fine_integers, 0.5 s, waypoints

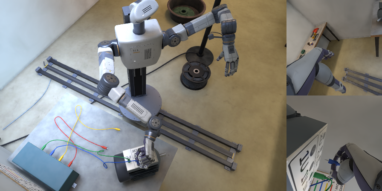R 801 -204 248, 30 -88 -36, 95 28 10, 2, tips 18 34 106, 18 57 108, 7 45 63, -10 43 56, -22 42 51. L 429 401 387, 0 0 -100, -100 0 0, 96, tips 15 12 123, 21 -106 124, 4 -106 125, -13 -107 122, -28 -104 102. Base. Camera 1047 -225 1289, -51 13 -85, 25 97 -1
80134,-20377,24776,12633,15753,-7448,193,1781,3419,10599,1838,5735,10790,660,4489,6255,-1039,4296,5563,-2195,4175,5067,42944,40095,38739,22214,-22214,-3,9600,1505,1197,12309,2110,-10565,12424,401,-10618,12530,-1255,-10691,12154,-2814,-10436,10222,0,0,0

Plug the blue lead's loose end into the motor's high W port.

80007,-20189,22642,12617,15811,-7516,0,1815,4146,10247,1957,4997,10397,660,4482,6269,-1062,4263,5571,-2155,4171,5063,42931,40094,38747,22214,-22214,-1,9600,1505,1196,12309,2110,-10564,12424,401,-10618,12530,-1255,-10691,12154,-2814,-10436,10223,-3,0,0
